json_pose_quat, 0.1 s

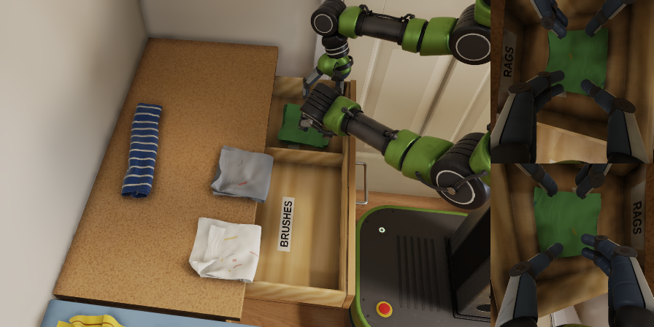R 420 -266 715, 33 38 -86, 93 0 36, 26, tips 0 -22 146, 12 21 146, -12 21 146. L 420 -176 715, 31 -48 -82, -93 0 -36, 24, tips 0 21 145, 12 -20 146, -12 -20 146. Base. Camera 464 633 1697, 10 -56 -82, -99 -14 -3
{"right": {"position": [0.420, -0.266, 0.715], "rotation": [0.007, -0.658, -0.707, -0.260], "gripper": 0.026, "thumb": [0.000, -0.022, 0.146], "index": [0.012, 0.021, 0.146], "middle": [-0.012, 0.021, 0.146]}, "left": {"position": [0.420, -0.176, 0.715], "rotation": [0.049, 0.639, -0.707, 0.298], "gripper": 0.024, "thumb": [0.000, 0.021, 0.145], "index": [0.012, -0.020, 0.146], "middle": [-0.012, -0.020, 0.146]}, "base": [0.000, 0.000, 0.000]}

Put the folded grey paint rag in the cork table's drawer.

{"right": {"position": [0.420, -0.266, 0.733], "rotation": [-0.002, -0.654, -0.706, -0.272], "gripper": 0.027, "index": [0.012, 0.022, 0.146]}, "left": {"position": [0.419, -0.175, 0.733], "rotation": [0.037, 0.635, -0.708, 0.307]}}
